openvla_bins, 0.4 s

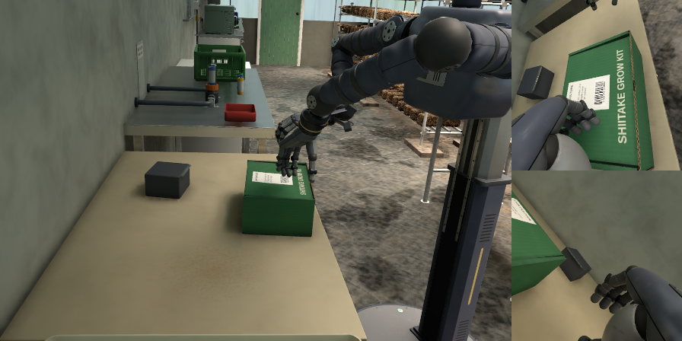R 107 -89 1550, -58 76 30, -78 -39 -49, 44, tips 15 17 125, 21 76 125, 4 76 125, -12 77 122, -27 79 109. L 120 10 1205, 2 98 20, 49 16 -86, 70, tips 15 -4 125, 21 -89 125, 4 -90 125, -13 -90 121, -28 -92 108. Base. Camera 1406, 4 -93 -36

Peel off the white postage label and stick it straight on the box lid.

128 128 128 128 128 127 116 128 128 128 128 128 128 128 128 128 128 128 128 128 128 128 153 149 65 137 78 119 187 128 128 128 128 128 128 128 128 128 128 128 128 128 128 128 128 128 128
